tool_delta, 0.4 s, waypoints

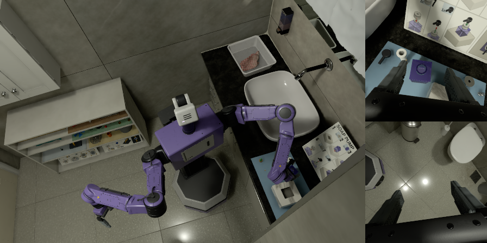R -570 1384 221, 22 90 -37, -29 -30 -91, 94. L 423 1554 483, 60 72 34, 49 1 -87, 74. Base. Camera 1705, -12 87 48, 99 14 0

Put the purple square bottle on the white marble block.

R501500500 L490491521501500499500 B500500500
